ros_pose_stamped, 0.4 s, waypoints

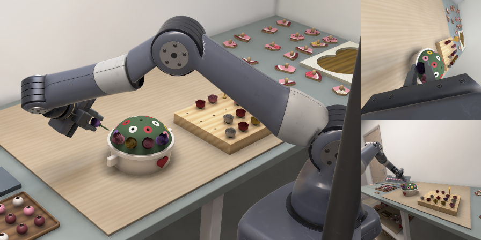R 608 204 136, 16 -74 -65, -5 -66 75, 21. Base. Camera -461 935 881, 63 -60 -50, -68 -74 3
pose: {position: {x: 0.6081, y: 0.2045, z: 0.1363}, orientation: {x: 0.907, y: 0.013, z: 0.084, w: 0.412}}
gripper: {position: 0.0210}
base: {forward: 0.0000, left: 0.0000, turn_left: 0.000}

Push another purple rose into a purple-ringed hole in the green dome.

pose: {position: {x: 0.6014, y: 0.1893, z: 0.1238}, orientation: {x: 0.909, y: 0.008, z: 0.075, w: 0.411}}
gripper: {position: 0.0153}
base: {forward: 0.0000, left: -0.0002, turn_left: 0.000}
